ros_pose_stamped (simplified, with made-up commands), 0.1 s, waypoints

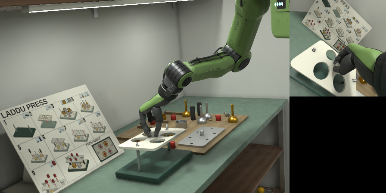R 345 -393 123, -2 -4 -100, 62 -79 2, 6, tips 18 35 124, 24 56 126, 6 55 125, -10 43 55. Base. Camera 882 785 521, -40 -89 -21, -90 42 -10
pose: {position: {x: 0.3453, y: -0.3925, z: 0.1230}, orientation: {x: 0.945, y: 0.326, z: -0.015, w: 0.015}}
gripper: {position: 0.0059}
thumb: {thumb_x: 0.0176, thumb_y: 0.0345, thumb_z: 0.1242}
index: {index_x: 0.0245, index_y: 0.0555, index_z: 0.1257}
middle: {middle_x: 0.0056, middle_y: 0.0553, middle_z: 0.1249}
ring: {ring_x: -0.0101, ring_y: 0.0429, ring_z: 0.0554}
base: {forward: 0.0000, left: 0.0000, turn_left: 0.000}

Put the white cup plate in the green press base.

pose: {position: {x: 0.3453, y: -0.3925, z: 0.1110}, orientation: {x: 0.910, y: 0.413, z: -0.012, w: 0.028}}
gripper: {position: 0.0000}
thumb: {thumb_x: 0.0104, thumb_y: 0.0474, thumb_z: 0.1194}
index: {index_x: 0.0231, index_y: 0.0501, index_z: 0.1238}
middle: {middle_x: 0.0054, middle_y: 0.0472, middle_z: 0.1202}
ring: {ring_x: -0.0100, ring_y: 0.0417, ring_z: 0.0564}
